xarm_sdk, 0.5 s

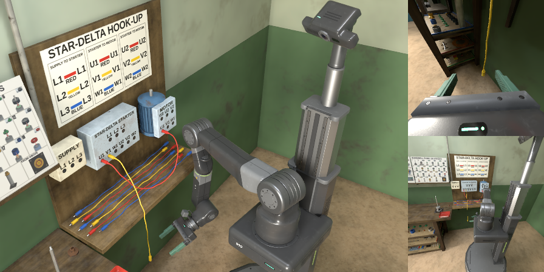R 204 -424 542, 84 -29 -46, -29 -96 7, 90. Base. Camera 939 465 1903, -60 -56 -57, -68 73 0
arm.set_servo_cartesian([203.7, -424.3, 542.2, 171.8, -62.4, -9.5])
arm.set_gripper_position(692)
base.move(0.0, 0.0, 0.0)

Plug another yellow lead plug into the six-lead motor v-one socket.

arm.set_servo_cartesian([234.4, -456.6, 472.1, 179.8, -65.3, -20.6])
